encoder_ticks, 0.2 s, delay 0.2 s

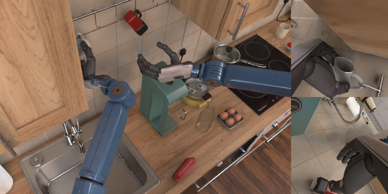R joints 70 66 -86 99 -119 -4 82, 911 -355 535, 99 3 15, 4 90 -44, 72, tips 21 20 176, 30 113 178, 5 113 178, -18 114 173, -39 116 155. L joints 57 -1 -55 69 152 66 27, 1032 -79 589, 92 -25 30, -39 -61 68, 60, tips 22 -25 177, 30 -104 178, 6 -108 178, -18 -102 173, -39 -103 155. Torso joints 758. Camera 286 196 1330, 46 -39 -80, -59 -81 6
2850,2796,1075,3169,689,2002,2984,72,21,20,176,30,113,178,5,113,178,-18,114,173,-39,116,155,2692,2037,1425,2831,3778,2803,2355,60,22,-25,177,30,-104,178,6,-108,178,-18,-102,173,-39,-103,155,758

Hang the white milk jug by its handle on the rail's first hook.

2850,2795,1074,3169,689,2001,2984,72,21,19,176,30,113,178,5,113,178,-18,114,172,-39,116,155,2691,2036,1425,2830,3778,2802,2355,65,22,-21,176,30,-109,178,6,-112,178,-18,-106,173,-39,-108,155,758
